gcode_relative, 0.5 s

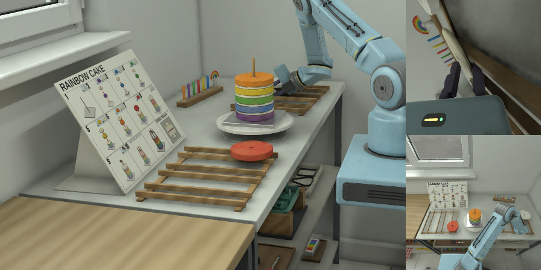R 500 -445 18, 84 -7 -54, -54 7 -84, 24. Base. Camera -19 1576 570, 35 -88 -31, -94 -35 -5

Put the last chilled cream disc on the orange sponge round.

G91 G1 X1.8 Y0.1 Z18.4 A-2.0 B-16.1 C0.2 S24.1
